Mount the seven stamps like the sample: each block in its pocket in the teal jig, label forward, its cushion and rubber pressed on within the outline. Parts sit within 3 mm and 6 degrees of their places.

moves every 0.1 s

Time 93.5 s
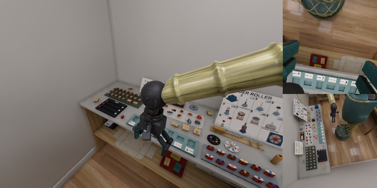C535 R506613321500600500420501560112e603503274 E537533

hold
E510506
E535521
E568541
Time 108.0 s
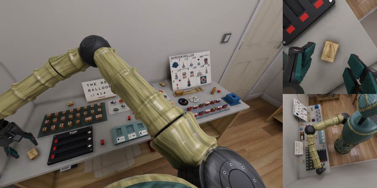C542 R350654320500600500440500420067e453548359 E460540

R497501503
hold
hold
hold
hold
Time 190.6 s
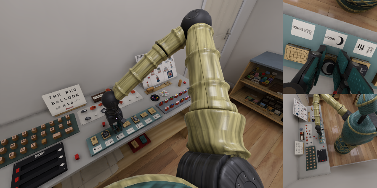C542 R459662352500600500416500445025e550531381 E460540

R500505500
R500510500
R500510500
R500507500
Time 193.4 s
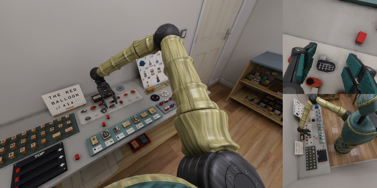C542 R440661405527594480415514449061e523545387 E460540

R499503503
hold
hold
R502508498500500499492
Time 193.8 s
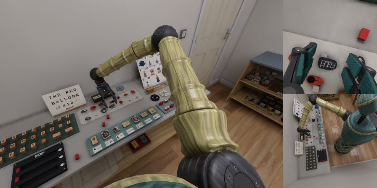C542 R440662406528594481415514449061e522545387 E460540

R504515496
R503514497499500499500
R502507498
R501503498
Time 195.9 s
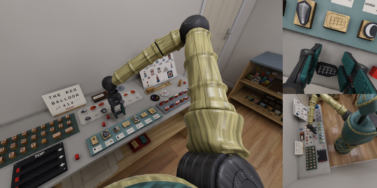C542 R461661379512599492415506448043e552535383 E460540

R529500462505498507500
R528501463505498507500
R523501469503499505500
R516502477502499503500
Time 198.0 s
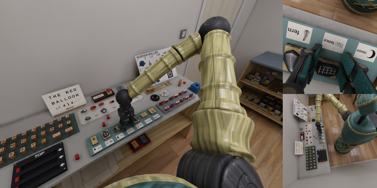C542 R474665360501600500416500445044e569537380 E460540

R500500500500500500504
hold
R499494499
R497488500500501500500
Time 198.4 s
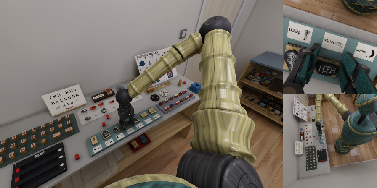C542 R474664360501600500416500446047e570536379 E460540

R489489505500506500500
R478494511500512500505
R470497515500516500500
R466497517500518500500
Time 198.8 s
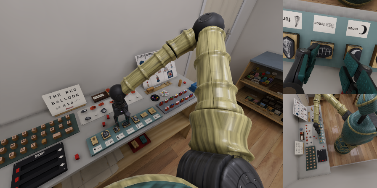C542 R465661366501600500407501463052e563533380 E460540

R465498517500519500500
R465498517500519500500
R465499517500519500500
R465499517501519500500
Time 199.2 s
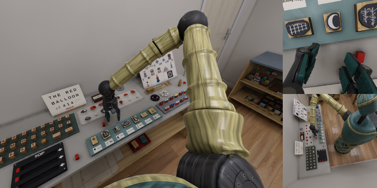C542 R449661373501600499400501491052e547532382 E460540

R465499517501519501500
R465500517500519501500
R465500517500519500500
R465499517501518500500
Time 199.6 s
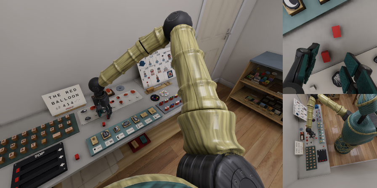C542 R434661381501600499402502520052e532532383 E460540

R465498517501518501500
R466498517500519501500
R466499518500519500500
R465499518501519500500
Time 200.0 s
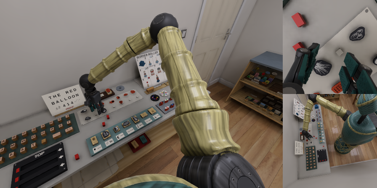C542 R419660389502600499412502547052e519534383 E460540

R465499517501519501500
R465497517501519501500
R465498517500519500500
R466499516500518500500
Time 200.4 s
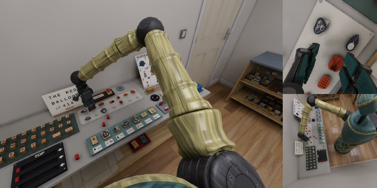C542 R403659397501600499429502570052e505537381 E460540

R472499513501514501500
R481498510501510501500
R491498505
R498500501501502500500
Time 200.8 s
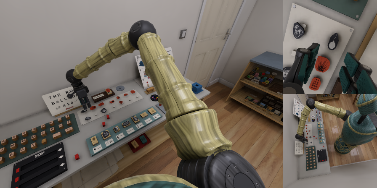C542 R396659401501600499438501579052e497540380 E460540

hold
hold
hold
R500500500
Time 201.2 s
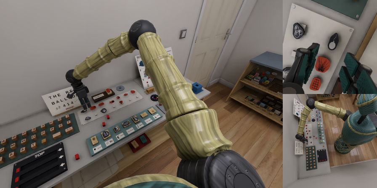C542 R397659401501600500439500579052e497539380 E460540

R500506500500501500478
R500517499500504500500
R501523498500505500500e493509501
R500519499e494507500
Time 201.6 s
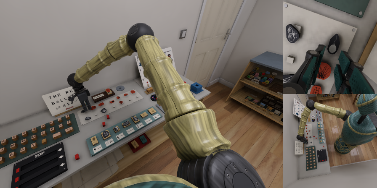C542 R397667400501600500443501582030e495542380 E460540

R500511500e497506501
R500505500e499504501
R500502500
hold
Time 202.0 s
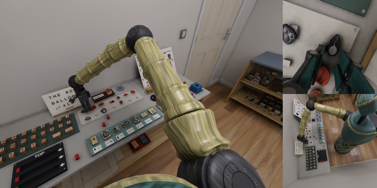C542 R397669400501600500443501582030e494544381 E460540

hold
hold
R500500499500500500483
hold
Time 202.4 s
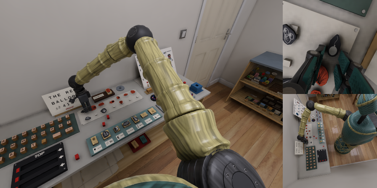C542 R397669400501600500443501582023e494544381 E460540

R500500500
hold
R500497500
R500491500
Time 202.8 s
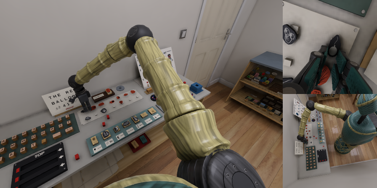C542 R397668400501600500443501582020e494544380 E460540

R502487496500497501500
R505488489500491500500
R508491482500487500500
R510494478500484500500e509489499
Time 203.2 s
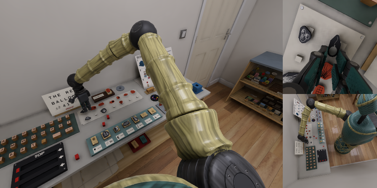C542 R399663395500600500431500573020e498540380 E460540

R511495477499482500500
R511496477499482499500
R511497477500482499500
R511498476500482500500
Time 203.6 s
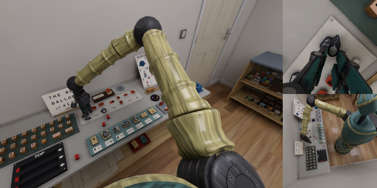C542 R404662385501600500414500551020e503536380 E460540

R511498476500482500500
R511498477499482500500
R511499478499483500500
R511499477500483500500
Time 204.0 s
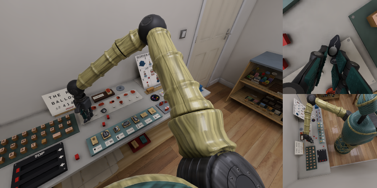C542 R409661374500600500404500526020e507535381 E460540

R511499476500482500500
R511500476500482500500
R511501477500482499500
R511501477500482499500e503496499
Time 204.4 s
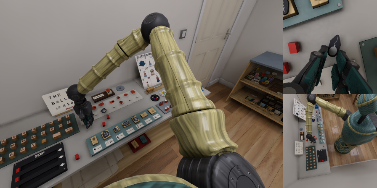C542 R414661364501600500400501499020e510534381 E460540

R511500476499482500500e503496499
R511500476499482500500e504497500
R511500477500483500500
R510501477500483500500
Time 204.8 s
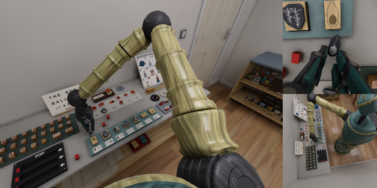C542 R419662354500600500404500473019e511532381 E460540

R510500477500482500500
R511500477500482500500
R510501479500484500500
R508501484499488499500
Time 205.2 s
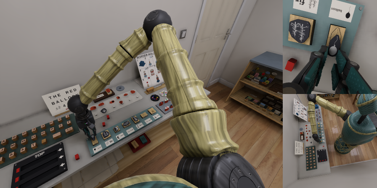C542 R423662345500600500414500449019e512531381 E460540

R504501490499493499500
R502500495500497500500
hold
R500500500
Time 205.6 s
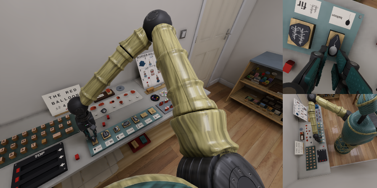C542 R424662343500600500416500445019e512531380 E460540

hold
hold
R500504500
R500509499
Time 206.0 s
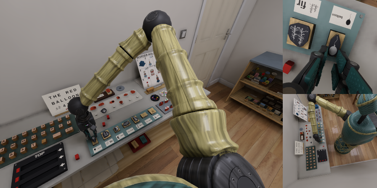C542 R424664343500600500416500445019e511532381 E460540

R499510499
R499508500
hold
hold
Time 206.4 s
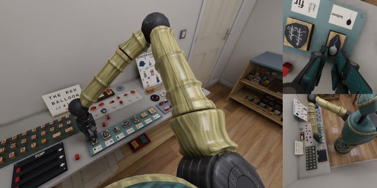C542 R424665343501600499416500445019e510533381 E460540

R500503500500500500508
R500501500
hold
R500500500501500500510
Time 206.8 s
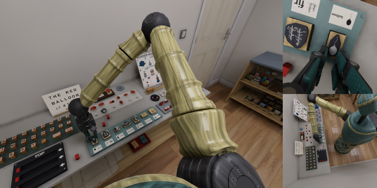C542 R424665343501600499416500445022e510533381 E460540

R500500500501500500505
hold
R499494500
R499488500500501500500
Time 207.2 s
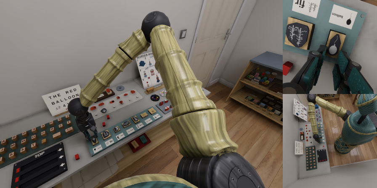C542 R424664343501600500416501446025e510533381 E460540

R498489504499506501500
R496495507499512501536
R495499510498516501500
R493499512498518501500
